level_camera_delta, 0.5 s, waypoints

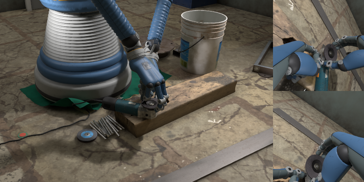R 84 790 1307, 0 100 0, 60 0 -80, 95, tips 26 11 198, 42 132 200, 11 132 200, -19 69 90. L 18 802 1412, -66 26 -70, -64 -68 35, 0, tips 55 -124 151, 51 -176 193, 10 -65 103, -18 -60 95. Camera 976, 1 49 87, 100 -1 0

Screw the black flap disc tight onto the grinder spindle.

R501499501501500500526t500491499i499516499m500517499r501497509 L499499499500501500500t500500500i499501499m500500500r500500500
